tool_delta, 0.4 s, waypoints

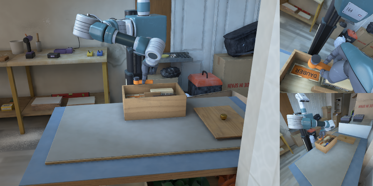R 11 403 1202, -18 98 11, 2 -11 99, 5, tips 16 32 124, 16 60 125, 7 45 63, -10 43 56, -22 42 51. Base. Camera 557, -1 36 93, 100 2 0

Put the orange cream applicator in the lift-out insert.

R522488544503503487495t501512496i502488496m500500500r500500500l501499500 B500500500
